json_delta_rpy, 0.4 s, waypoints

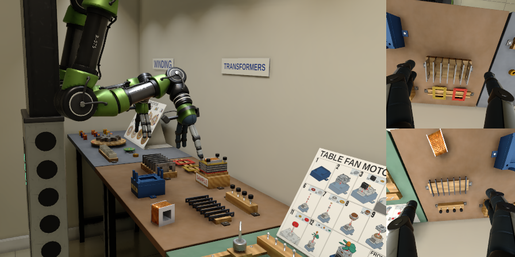R 324 -255 1054, 14 0 -99, 0 100 0, 126, tips 0 -75 146, 12 74 147, -12 74 147. L 323 255 1021, 0 0 -100, 0 100 0, 126, tips 0 75 145, 12 -74 147, -12 -74 147. Base. Camera -216 -1375 1340, 43 88 -17, 90 -44 2

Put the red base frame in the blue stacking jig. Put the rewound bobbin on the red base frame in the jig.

{"right": {"position": {"x": -28.4, "y": -7.3, "z": -29.1}, "rotation": {"roll": -0.5, "pitch": 2.1, "yaw": 3.2}, "grip": 0.85, "thumb": {"thumb_x": 0.0, "thumb_y": 13.0, "thumb_z": 0.1}, "index": {"index_x": 0.0, "index_y": -12.0, "index_z": 0.0}, "middle": {"middle_x": 0.0, "middle_y": -12.0, "middle_z": 0.0}}, "left": {"position": {"x": 22.2, "y": 8.1, "z": -8.4}, "rotation": {"roll": -8.6, "pitch": -7.3, "yaw": 10.5}, "grip": 0.85, "thumb": {"thumb_x": 0.0, "thumb_y": -13.1, "thumb_z": 0.2}, "index": {"index_x": 0.0, "index_y": 13.3, "index_z": 0.2}, "middle": {"middle_x": 0.0, "middle_y": 13.3, "middle_z": 0.2}}, "base": {"forward": -0.2, "left": 0.1, "turn_left": 0.0}}
